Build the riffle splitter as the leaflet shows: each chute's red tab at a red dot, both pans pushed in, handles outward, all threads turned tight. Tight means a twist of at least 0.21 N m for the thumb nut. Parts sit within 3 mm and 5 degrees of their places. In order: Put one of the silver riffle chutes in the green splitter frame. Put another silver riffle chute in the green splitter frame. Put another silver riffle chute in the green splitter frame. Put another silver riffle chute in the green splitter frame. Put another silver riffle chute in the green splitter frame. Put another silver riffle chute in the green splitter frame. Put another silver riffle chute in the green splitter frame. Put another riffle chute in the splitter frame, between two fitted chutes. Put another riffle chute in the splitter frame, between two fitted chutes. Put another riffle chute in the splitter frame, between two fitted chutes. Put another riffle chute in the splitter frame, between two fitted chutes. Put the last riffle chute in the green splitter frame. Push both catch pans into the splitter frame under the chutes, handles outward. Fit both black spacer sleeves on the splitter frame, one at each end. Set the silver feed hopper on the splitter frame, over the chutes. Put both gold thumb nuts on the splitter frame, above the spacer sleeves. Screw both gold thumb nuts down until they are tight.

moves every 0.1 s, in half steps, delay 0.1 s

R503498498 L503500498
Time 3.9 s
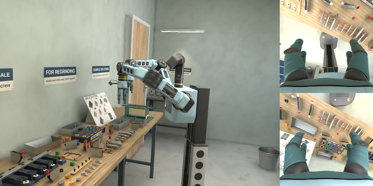C508 R482559726500600500511500401111t519434631i519566631m481566631r481434631e547508767 L474565639500600500489500599112t519566631i519434631m481434631r481566631e522522580

R503492498 L503494498
R502478499e497482499 L503480498e498482501
R502462499e497462499 L502460499e498464501
R503448498e497446499 L502446499e498448501
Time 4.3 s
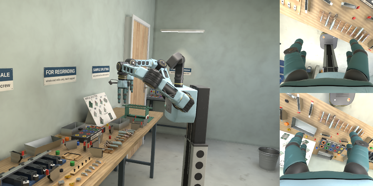C508 R482557726500600500511500401111t519434631i519566631m481566631r481434631e547507767 L474563639500600500489500599112t519566631i519434631m481434631r481566631e522522580

R503444498e497442499 L503444498e498444501
R503450498e497448499 L503452498e498450501
R502466499e497464499 L503468498e498466501
hold
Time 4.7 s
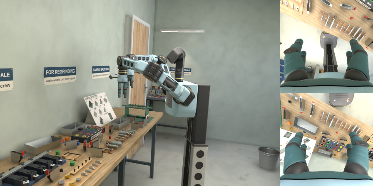C508 R482548726500600500511500401111t519434631i519566631m481566631r481434631e547497767 L475553639500600500489500599112t519566631i519434631m481434631r481566631e522511580

hold
hold
R503498498
hold
hold
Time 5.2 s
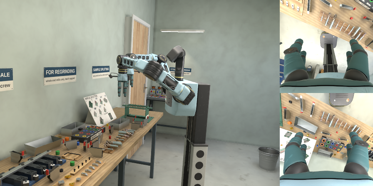C508 R482547726500600500511500401111t519434631i519566631m481566631r481434631e547496767 L474553639500600500489500599112t519566631i519434631m481434631r481566631e522510580

hold
B504504497
B511510492
B519517485
